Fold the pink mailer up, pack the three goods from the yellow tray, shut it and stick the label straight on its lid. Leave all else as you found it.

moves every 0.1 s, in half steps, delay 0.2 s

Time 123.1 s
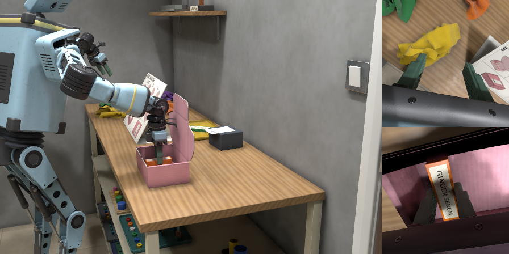C515 R465636622500600500527500404029e407549583 L385576817539585536568500427060e298562821

hold
hold
R498486501
R498462501
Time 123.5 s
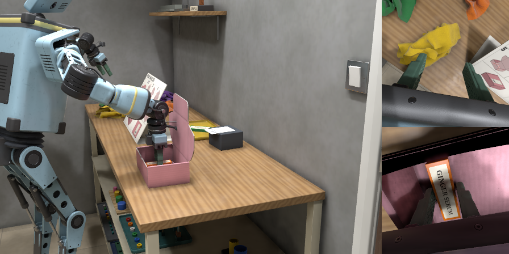C515 R465638622500600500527500404035e408549584 L385576817539585536568500427060e298562821

R498436501e481486491
R497414497e474488490
R490406513501500502504e479486492
R479410542500500504500e499484498
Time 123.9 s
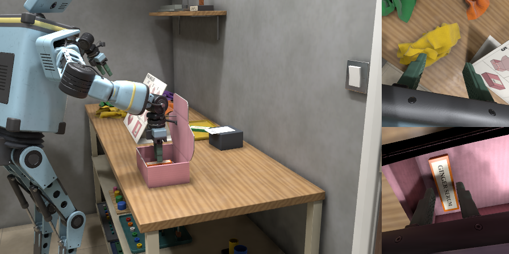C515 R465630622500600500527500404035e405548583 L385576817539585536568500427060e298562821

R473432573498500505503e525488507
R469464599498500505500e551492517
R468488612499500507504e570496526
R467496615499500507500e584494538
